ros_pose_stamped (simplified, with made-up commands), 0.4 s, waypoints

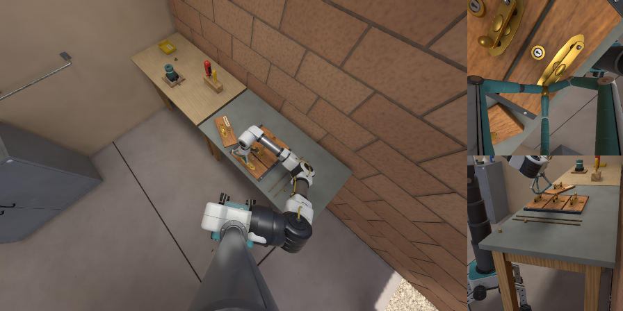R 443 25 30, -1 0 -100, -87 49 1, 11, tips 0 -11 166, 11 6 167, -11 6 167. Base. Camera 34 6 1125, 35 8 -93, 21 -98 0
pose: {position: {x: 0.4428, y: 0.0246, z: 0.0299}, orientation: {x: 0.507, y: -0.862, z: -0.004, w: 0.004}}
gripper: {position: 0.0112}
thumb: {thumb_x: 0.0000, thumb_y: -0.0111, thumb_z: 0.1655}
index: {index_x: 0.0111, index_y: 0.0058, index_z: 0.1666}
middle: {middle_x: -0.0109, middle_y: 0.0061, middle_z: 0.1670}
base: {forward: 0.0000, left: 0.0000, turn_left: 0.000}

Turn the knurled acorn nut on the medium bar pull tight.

pose: {position: {x: 0.4425, y: 0.0244, z: 0.0300}, orientation: {x: 0.002, y: -1.000, z: -0.001, w: 0.004}}
gripper: {position: 0.0000}
thumb: {thumb_x: 0.0000, thumb_y: -0.0071, thumb_z: 0.1635}
index: {index_x: 0.0040, index_y: 0.0028, index_z: 0.1626}
middle: {middle_x: -0.0040, middle_y: 0.0026, middle_z: 0.1629}
base: {forward: 0.0001, left: 0.0000, turn_left: 0.000}
